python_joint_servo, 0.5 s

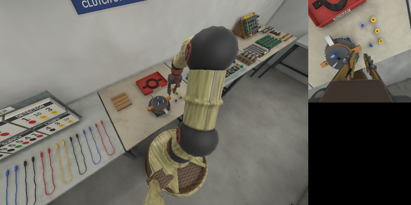R joints 37 0 32 105 1 44 -14, 408 -275 177, 0 1 -100, -40 -92 -1, 28. Torso joints 253. Camera 33 150 880, 44 -29 -85, -55 -83 0
arm.servo_j([0.638, -0.002, 0.552, 1.831, 0.015, 0.768, -0.239])
arm.gripper.move(0.028)
torso.move(0.253)

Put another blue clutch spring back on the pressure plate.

arm.servo_j([0.763, 0.141, 0.620, 1.760, 0.000, 0.622, -0.248])
